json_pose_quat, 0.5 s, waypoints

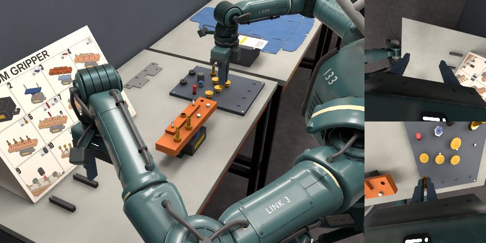R 443 -218 86, 0 0 -100, 0 -100 0, 9. L 435 362 171, 1 2 -100, 100 -2 1, 76. Base. Camera 75 758 699, 37 -71 -60, -89 -46 0
{"right": {"position": [0.443, -0.218, 0.086], "rotation": [0.001, 1.000, 0.001, 0.000], "gripper": 0.009}, "left": {"position": [0.435, 0.362, 0.171], "rotation": [0.002, -0.714, -0.700, -0.009], "gripper": 0.076}, "base": [0.000, 0.000, 0.000]}

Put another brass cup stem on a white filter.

{"right": {"position": [0.437, -0.093, 0.114], "rotation": [0.000, 1.000, 0.001, 0.000], "gripper": 0.000}}
